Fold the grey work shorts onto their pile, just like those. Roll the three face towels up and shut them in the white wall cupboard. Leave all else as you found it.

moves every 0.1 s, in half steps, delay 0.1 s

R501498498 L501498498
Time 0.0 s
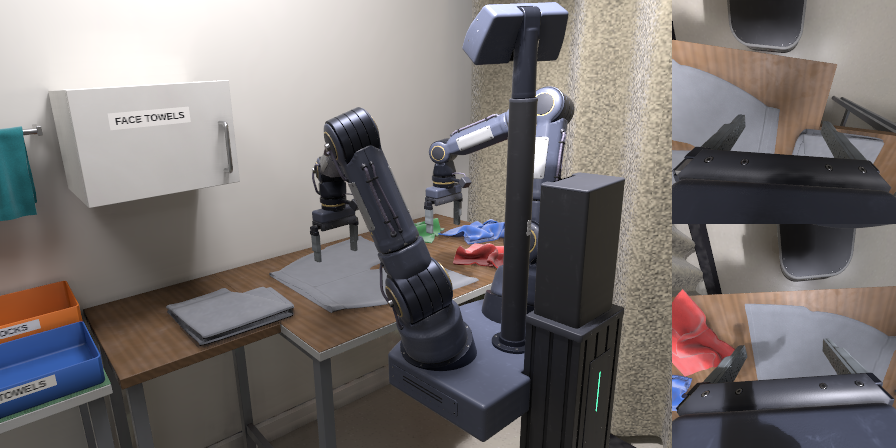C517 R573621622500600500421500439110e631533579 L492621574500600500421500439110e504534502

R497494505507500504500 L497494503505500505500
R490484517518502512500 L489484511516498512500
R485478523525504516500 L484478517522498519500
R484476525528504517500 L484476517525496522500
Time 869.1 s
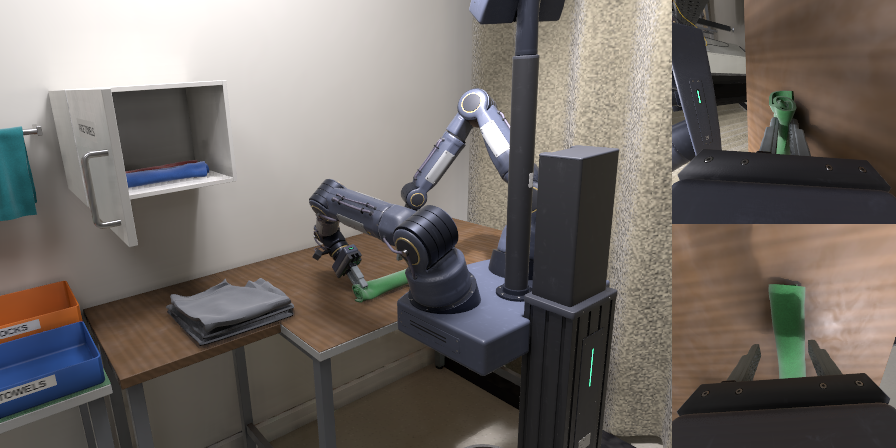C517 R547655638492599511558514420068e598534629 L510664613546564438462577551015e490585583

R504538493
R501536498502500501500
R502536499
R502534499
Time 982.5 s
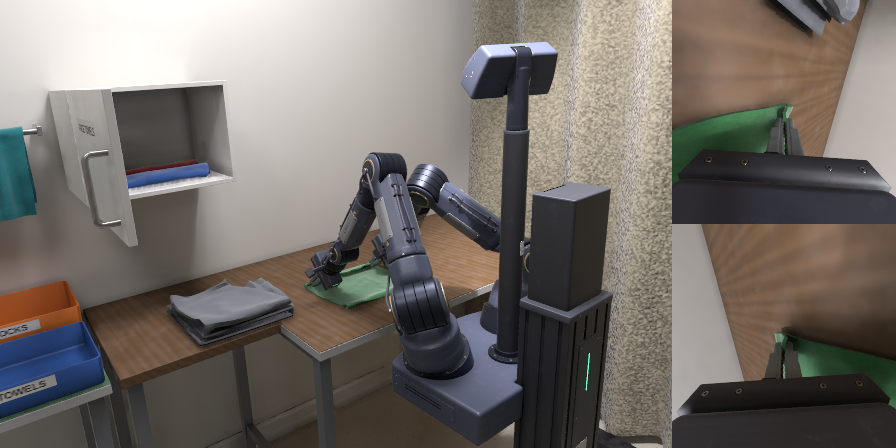C517 R520666671455566561539575447002e553577576 L470666635455565561461424553003e525564562

hold
Re506494509
Re518480522
Re527472530
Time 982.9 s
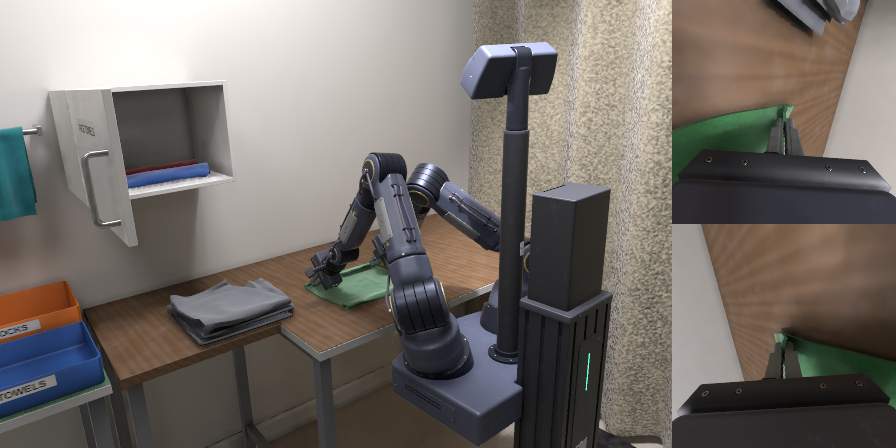C517 R521666671455566561539575447002e554575577 L470666635455565561461424552003e525564562

Re530472533
Re527476532
hold
hold
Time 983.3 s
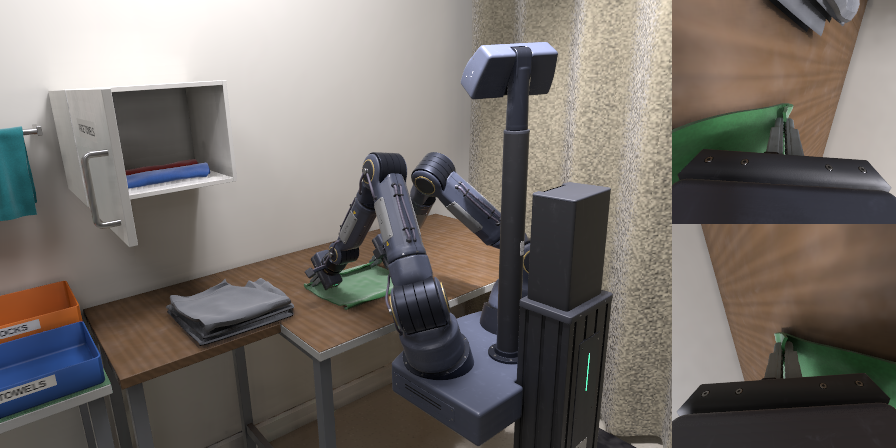C517 R521666672455566561539575447002e559571583 L470666635455565561461424552003e525564562

hold
hold
R501498498500500500512
hold
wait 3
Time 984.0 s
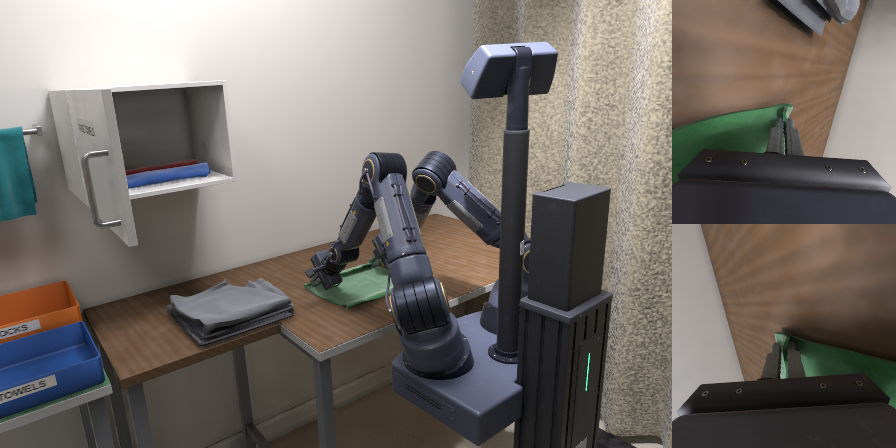C517 R521665671455566561539575447014e559570583 L470666635455565561461424552003e525564562

hold
R500500500
R499496502
R497492505
hold
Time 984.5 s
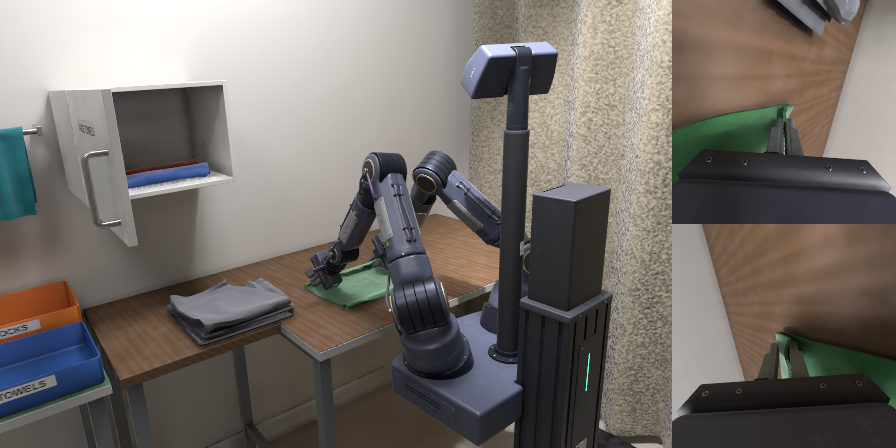C517 R520665672455566561539575447014e560570584 L470666635455565561461424552003e525564562

hold
hold
R506498492495500497500
R515494479487500491500
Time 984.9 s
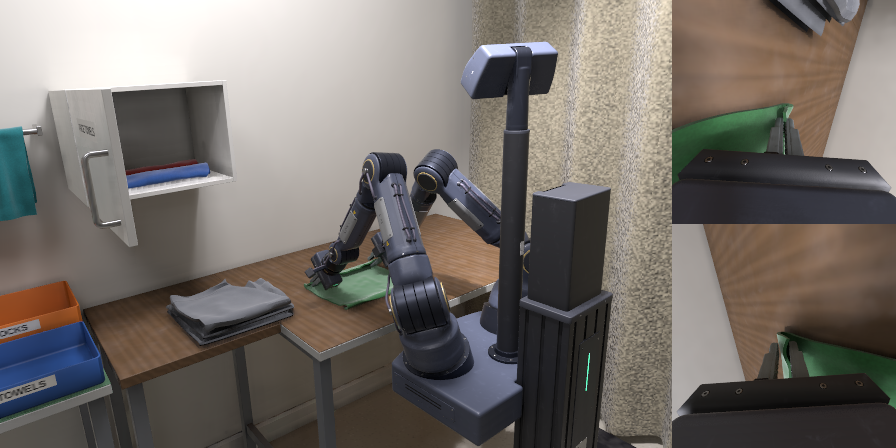C517 R520665672456566560540575447014e562568585 L470666635455565561461424552003e525564562

R519490472480500487500
R511484480479500485500
R505476495479500485500e626476613 L502498499
R498470501477500483500e608498607
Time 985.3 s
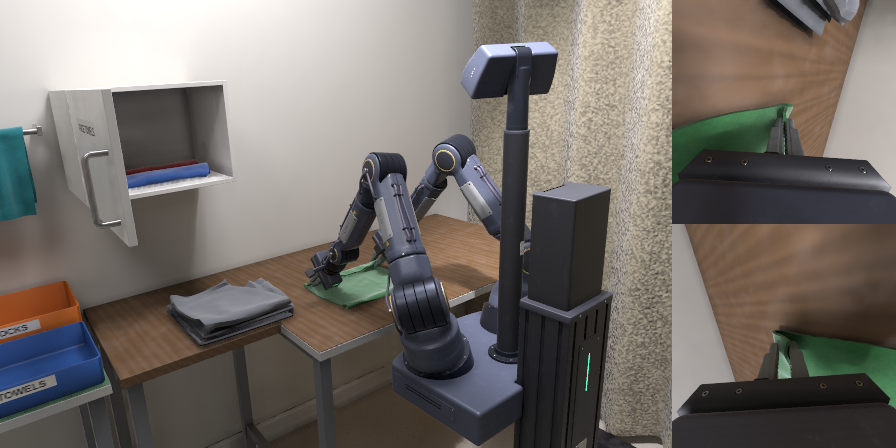C517 R522663668463577551546563438014e584559603 L470666635455565561461424552003e525564562

R495470497472500481522e576516589
R491476496470500479500
R488486495467498478500
R489494497467498478500
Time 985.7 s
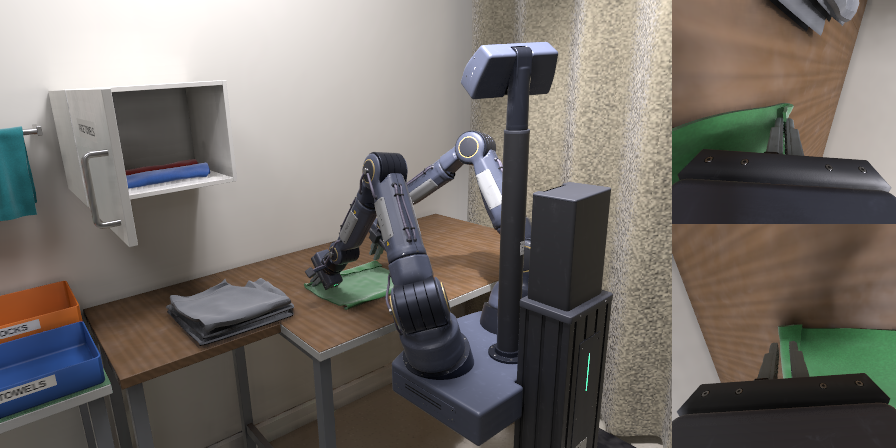C517 R521657669475590535553544427017e594563617 L470666635455565561461424552003e525564562

R489500499469500477500
R490504501469500477500
R488504503469500477500
R488502508469500477500
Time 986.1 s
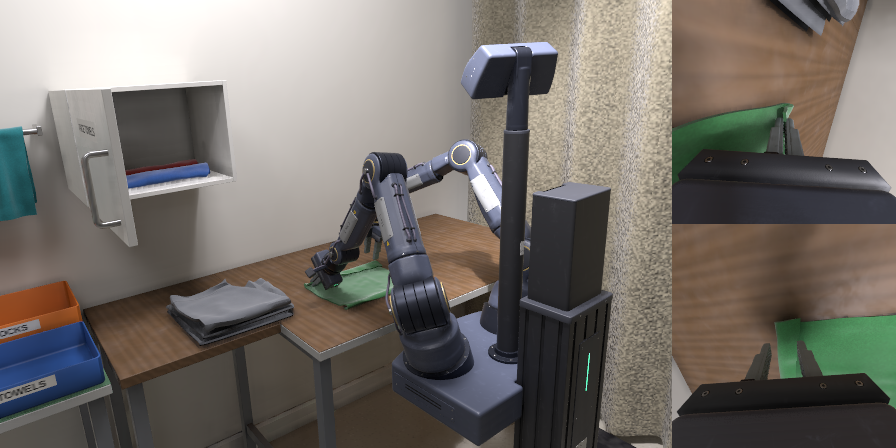C517 R519657669490599514558517421036e587573625 L470666635455565561461424553003e525564562

R488502508471500479500
R493502506479500485500
R498500501
hold
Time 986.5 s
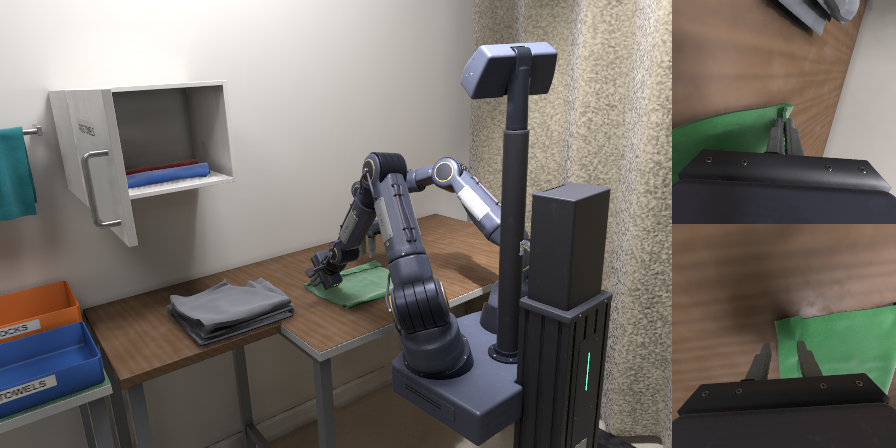C517 R517658671503600496559495420036e579584629 L470666635455565561461424553003e525564562

hold
R500498500500500500500
Re503510510
Re512516520
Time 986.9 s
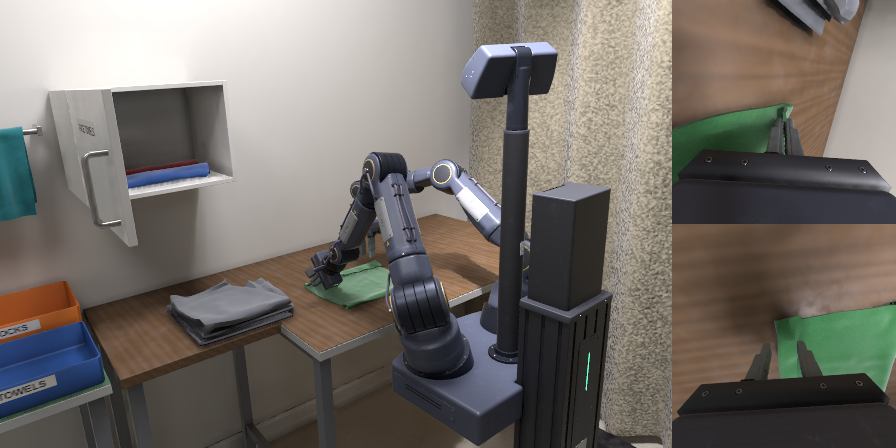C517 R517658671503600496559495420036e579584630 L470666635455565561461424552003e525564562

Re519520526
R501500498e520526528
Re518528528
Re516530527
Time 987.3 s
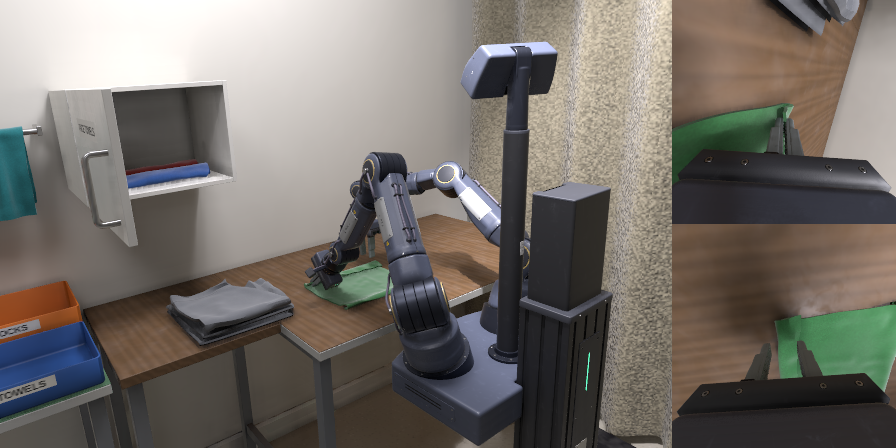C517 R517658671503600496559495420036e583588635 L470666635455565561461424553003e525564562

Re516530527
Re513534525
Re513536524
Re510538522
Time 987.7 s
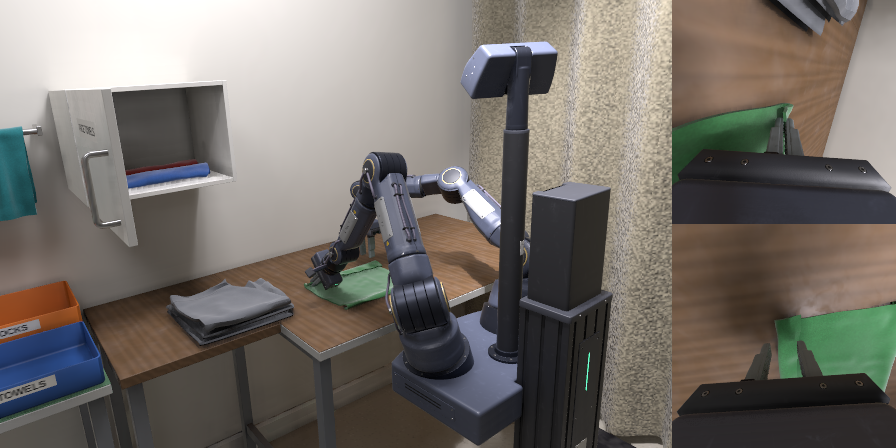C517 R517658671503600496559495420036e586595641 L470666635455565561461424553003e525564562

Re508538521
Re505542519
Re502536514
hold
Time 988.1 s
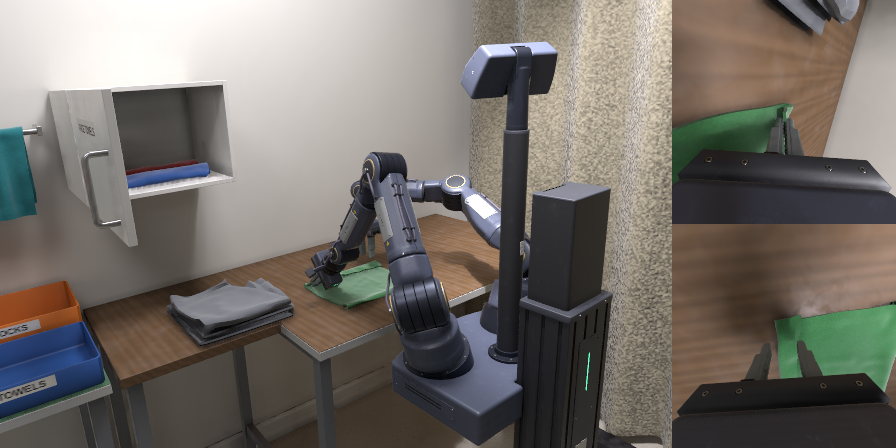C517 R517658671503600496559495420036e588602644 L470666635455565561461424553003e525564562

hold
hold
R501508498500502500500
R501516498
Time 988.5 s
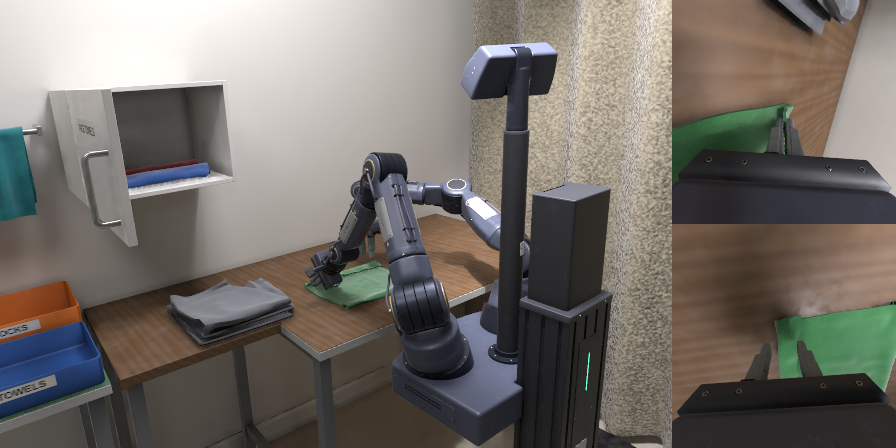C517 R517658671503600496559495419036e588602645 L470666635455565561461424552003e525564562

R501524498500502500500
R501522498500502500500
R501522498
R501522498
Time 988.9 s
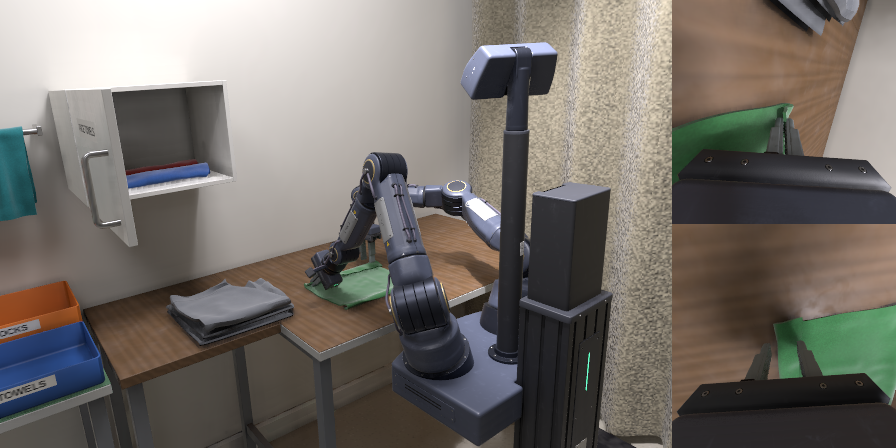C517 R517663670503600495558494419036e589604646 L470666635455565561461424553003e525564562

R501524498
R501522498
hold
R500502500502500499497
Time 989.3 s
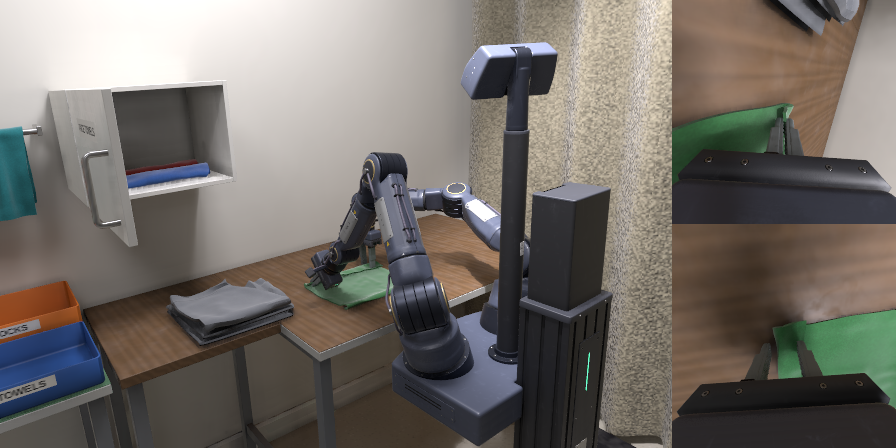C517 R517668670503600495558494419036e589606646 L470666635455565561461424553003e525564562

hold
R498500501
R497500503
R497498503500500500497
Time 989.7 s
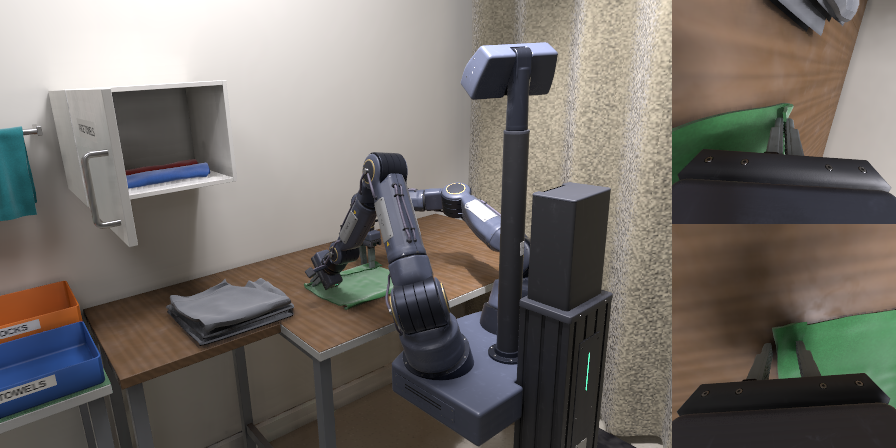C517 R517668671504600496558495419034e588606646 L470666635455565561461424553003e525564562

R499498502
R499498502501500502497
R497498503
R497498503500500500497
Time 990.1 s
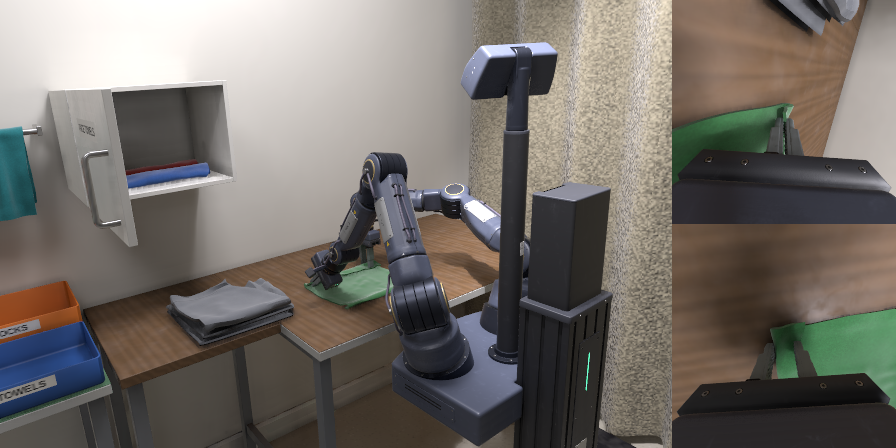C517 R516668672503600496558495419028e587606646 L470666635455565561461424553003e525564562

hold
R499500498500500500497
R501500498
R501498498500500500497
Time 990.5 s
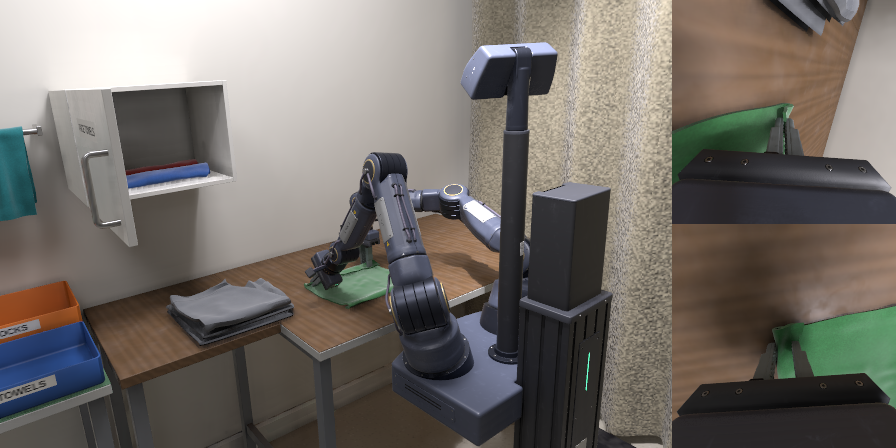C517 R516668672503600496558495419022e587607645 L470666635455565561461424553003e525564562

hold
hold
R502502499
R502504499500500500497
R501504498498502499500
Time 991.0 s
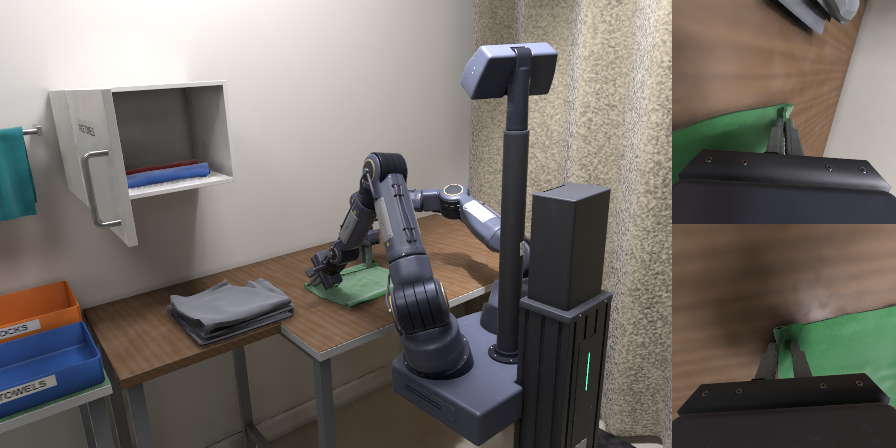C517 R516668672503600495558494419017e587607646 L470666635455565561461424553003e525564562

R501502498497502497497
R501500498497500497500
R501500498495500497497
hold
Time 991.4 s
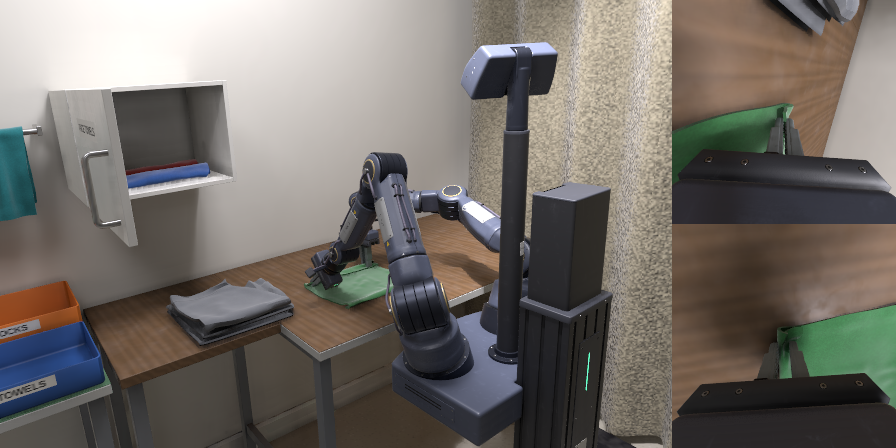C517 R516668672505600493557492418013e585608645 L470666635455565561461424552003e525564562

R501502498500500500497
hold
R501500498500500500497
hold
